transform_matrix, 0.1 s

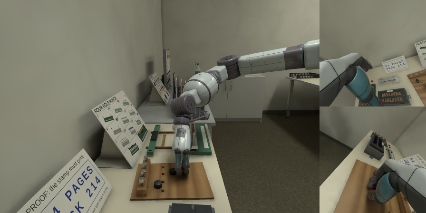R 737 -146 34, 1 0 -100, 36 93 1, 8, tips 22 41 153, 34 67 154, 9 72 154. L 725 149 589, 0 0 -100, -99 -12 0, 119, tips 22 14 152, 30 -130 154, 6 -130 154. Camera 868 541 479, -7 -96 -26, -100 8 -4
right matrix: -0.934 0.358 0.010 0.737 0.358 0.934 0.003 -0.146 -0.008 0.006 -1.000 0.034; gripper: 0.008; thumb: 0.022 0.041 0.153; index: 0.034 0.067 0.154; middle: 0.009 0.072 0.154
left matrix: 0.117 -0.993 -0.001 0.725 -0.993 -0.117 0.002 0.149 -0.002 0.000 -1.000 0.589; gripper: 0.119; thumb: 0.022 0.014 0.152; index: 0.030 -0.130 0.154; middle: 0.006 -0.130 0.154

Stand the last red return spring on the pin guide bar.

right gripper: 0.005; thumb: 0.022 0.044 0.152; middle: 0.009 0.071 0.153
